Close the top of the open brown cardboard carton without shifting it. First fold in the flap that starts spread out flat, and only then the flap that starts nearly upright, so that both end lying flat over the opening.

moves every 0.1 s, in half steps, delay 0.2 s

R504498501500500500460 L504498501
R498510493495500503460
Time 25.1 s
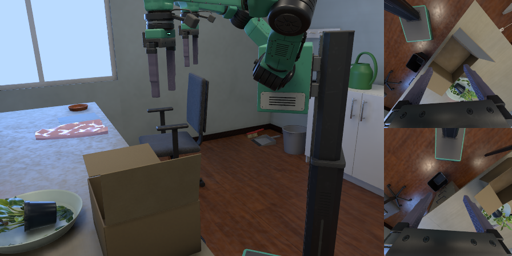C517 R498528547500600500465500406080e553482591 L480533438500600500465500406080e553487427

R490530483488500507460
R481552472480500511460
R473568461475500514462
R469578454472500517500 L501498502
R468580450470500519500e488538530
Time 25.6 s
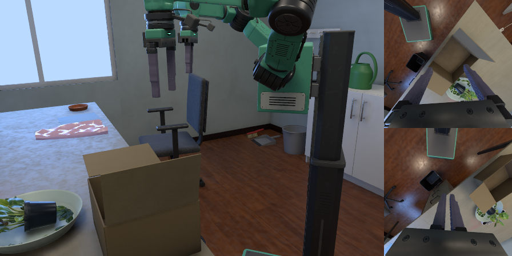C517 R494536542494599489465488407000e552485595 L481533437500600500465500406080e553487427

R470578450470500519500
R470578452470500519500
R468580452468500518500
R468580452468500518500
R468580452470500519500
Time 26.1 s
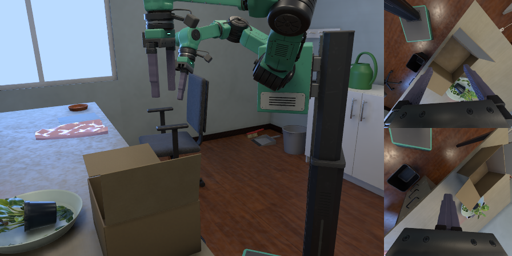C517 R485559528479591463469458415000e548496602 L480533438500600500465500406080e553487427

R468580452470500519500e476572506
R468580452470500519500
R467580453470502519500
R467580455470500519500
R466582457470500519500
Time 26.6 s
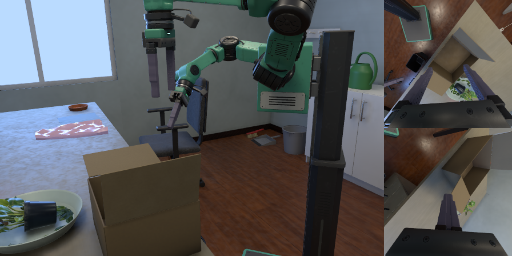C517 R475581514466572440478432430000e541516604 L480533438500600500465500406080e553487427

R470572467472502517500
R477556477480502513500
R486536490489502509500
R497516497
hold
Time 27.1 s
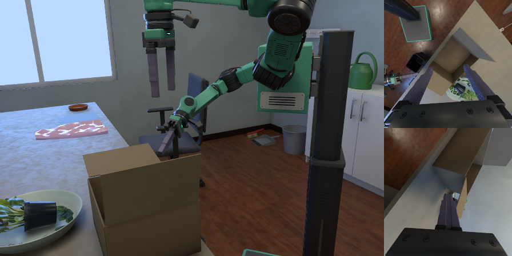C517 R467600505458551425488415448000e542550599 L480533438500600500465500406080e553487427

R501498502
hold
hold
hold
R504496501
hold
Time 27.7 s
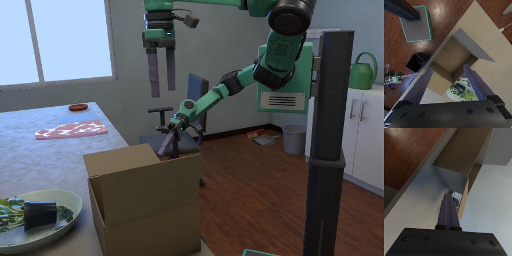C517 R467601505457550425489415449000e544554598 L480533438500600500465500406080e553487427

hold
R500500500
R487508494
R470518488
R458522480498498499500
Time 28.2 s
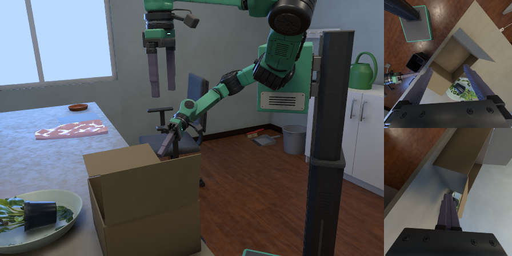C517 R467601505457550425489415449000e543554598 L480533438500600500465500406080e553487427

R455514477e488528432
R469488485502502501500e487504459
R485460496504502499500e483474493
R496446501504502499500
R504444499507504498500
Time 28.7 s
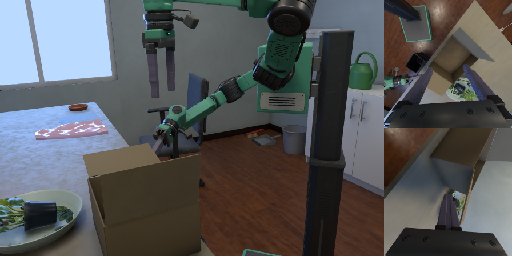C517 R456604500458550425489415449000e541559585 L480533437500600500465500406080e553487427

R508444494509504498500
R509444490509502498500
R514442481507502498500
R517446478507502496500
R512466487505502497500e491472493
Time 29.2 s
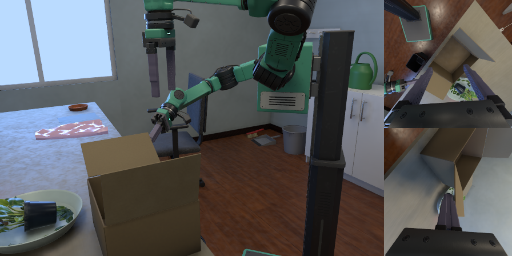C517 R456589498456556429486418444000e535545589 L480533438500600500465500406080e553487427

Re500516494
R504498501e507540496
Re508544492
Re511544491
R505494495502500501500e506534485 L505502497500500500460
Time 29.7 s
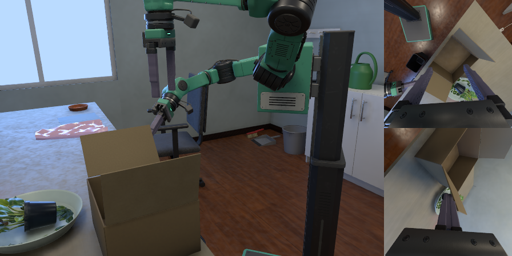C517 R458582495456559432484421441000e534541588 L480533438500600500465500406080e553487427

R515478477504502499500e495502482 L505512483501500502460
R525464455507504498500 L503522466505500504460
R531468442509504498500 L503532445507500504460
R532482438509502498500 L505540429509500505460
R532496438509502498500 L507544423509500505462
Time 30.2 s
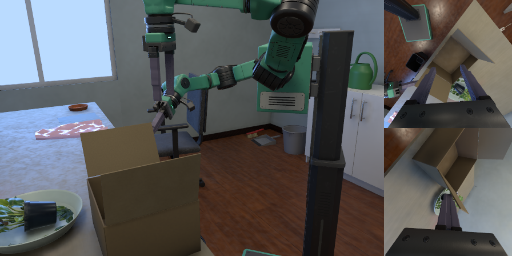C517 R461578490456561434482422439000e533544585 L480536434499600502465501406047e554489426

R531508442507502498500 L507544423509500505500
R529520448505502497500 L505542424509500507500
R526528453505502497500 L505542424509500507500
R521536460504502499500e502514457 L505546424509500505500e486520490
R519542468504502499500 L503550428509500505500
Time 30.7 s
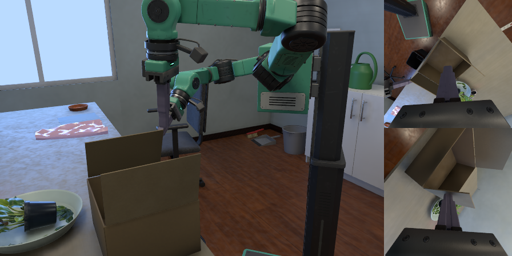C517 R468579473456567440479427434000e530538573 L481548413494599512465509407000e557497421

R515548477 L501556436507500504500
R510548486 L500558448507500504500
R508538494 L497550472505500504500
R506526500 L495536495503500505500
R503512503 L499518504
